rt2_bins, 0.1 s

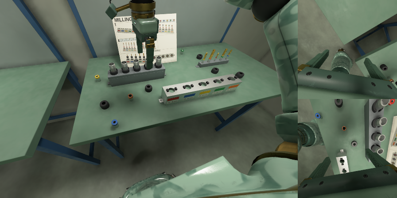R 540 -123 229, -1 0 -100, 100 0 -1, 110. L 429 392 180, 0 0 -100, 66 -75 0, 110. Base. Camera 193 -23 422, 59 -20 -78, -32 -95 0

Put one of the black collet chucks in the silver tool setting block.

0 128 128 128 128 128 128 0 128 128 128 128 128 128 0 134 126 127
